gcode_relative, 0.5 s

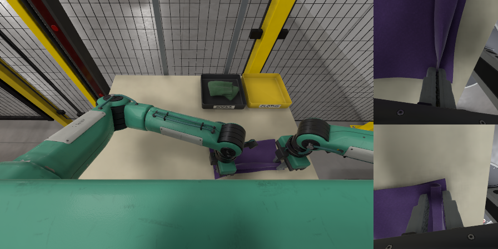R 309 -358 839, -10 -1 -99, -99 -10 10, 20. L 289 -125 842, -10 -1 -99, -99 -10 10, 2. Base. Head 0 58. Camera 122 -3 1439, 52 0 -85, 0 -100 0

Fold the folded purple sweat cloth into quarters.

T1 G91 G1 X-24.4 Y-2.6 Z2.4 A0.2 B0.1 C0.0 S20.5
T2 G91 G1 X-24.7 Y-2.3 Z1.9 A0.0 B0.0 C0.0 S20.3
